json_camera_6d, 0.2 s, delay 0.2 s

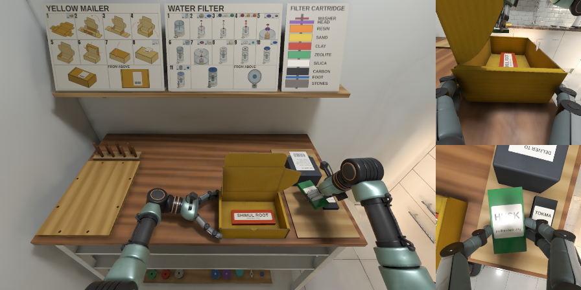R 362 187 711, -6 51 86, 96 -20 19, 52, tips 0 -35 145, 12 34 146, -12 35 146. L 9 251 717, 96 22 16, -3 66 -75, 126, tips 0 84 140, 12 -81 142, -12 -80 143. Base. Head 0 41. Camera 1563, 0 -75 -66
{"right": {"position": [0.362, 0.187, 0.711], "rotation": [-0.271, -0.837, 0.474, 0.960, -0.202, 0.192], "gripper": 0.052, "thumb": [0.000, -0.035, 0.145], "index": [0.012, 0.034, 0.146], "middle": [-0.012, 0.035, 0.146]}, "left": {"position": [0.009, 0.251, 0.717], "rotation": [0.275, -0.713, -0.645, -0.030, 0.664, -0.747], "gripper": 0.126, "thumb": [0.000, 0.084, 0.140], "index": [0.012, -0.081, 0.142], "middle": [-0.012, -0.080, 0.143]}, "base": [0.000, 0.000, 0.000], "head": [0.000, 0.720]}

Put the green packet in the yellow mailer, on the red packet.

{"right": {"position": [0.367, 0.192, 0.673], "rotation": [-0.684, -0.686, 0.250, 0.705, -0.533, 0.468], "gripper": 0.037, "thumb": [0.000, -0.018, 0.141], "index": [0.012, 0.020, 0.144], "middle": [-0.012, 0.020, 0.144]}, "left": {"position": [0.010, 0.252, 0.717], "rotation": [0.275, -0.715, -0.643, -0.029, 0.662, -0.749], "gripper": 0.126, "thumb": [0.000, 0.054, 0.150], "index": [0.012, -0.067, 0.147], "middle": [-0.012, -0.052, 0.150]}, "base": [0.000, 0.000, 0.000], "head": [0.000, 0.721]}
